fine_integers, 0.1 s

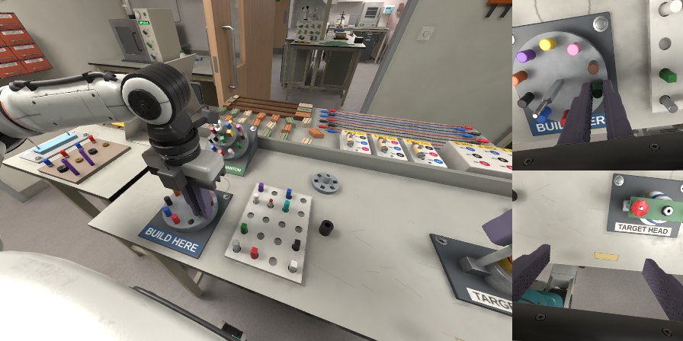R 334 -262 203, 0 0 -100, 0 -100 0, 128. L 312 226 47, 0 0 -100, 5 -100 0, 15. Base. Head 21 43. Camera 147 30 382, 68 27 -68, 36 -93 0
33418,-26151,20265,-31413,2,-3,12800,31156,22645,4666,-31387,-798,-20,1538,0,0,0,3723,7508

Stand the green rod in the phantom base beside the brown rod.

33430,-26164,20285,-31413,4,-1,12800,31165,22643,4615,-31397,-807,-19,2643,-20,0,1,3726,7507
